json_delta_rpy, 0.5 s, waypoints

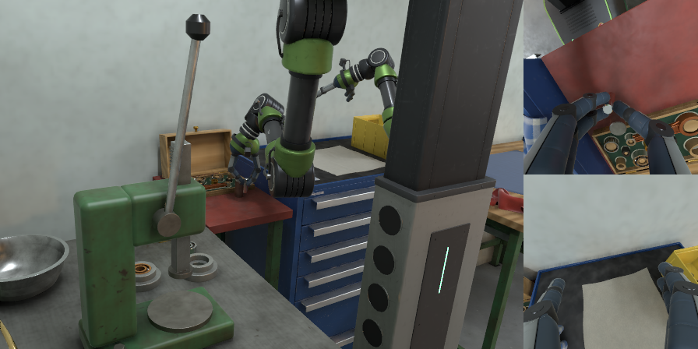R 627 -299 1192, 76 -9 -64, -12 -99 0, 126, tips 0 -75 146, 12 74 147, -12 74 147. L 479 131 974, -2 -6 -100, 46 89 -6, 3, tips 0 11 145, 12 -10 147, -12 -8 146. Base. Camera -764 840 1489, 80 -50 -33, -51 -86 6

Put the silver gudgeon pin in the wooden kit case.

{"right": {"position": {"x": -0.1, "y": -0.1, "z": 0.0}, "rotation": {"roll": 0.0, "pitch": -0.1, "yaw": 0.0}, "index": {"index_x": 0.0, "index_y": -0.1, "index_z": 0.0}, "middle": {"middle_x": 0.0, "middle_y": -0.1, "middle_z": 0.0}}, "left": {"position": {"x": 39.6, "y": -11.9, "z": 42.2}, "rotation": {"roll": -0.9, "pitch": 0.5, "yaw": -0.6}, "grip": 0.00, "thumb": {"thumb_x": 0.0, "thumb_y": -5.4, "thumb_z": -2.0}, "index": {"index_x": 0.0, "index_y": 5.9, "index_z": -2.1}, "middle": {"middle_x": 0.0, "middle_y": 3.7, "middle_z": -1.5}}}
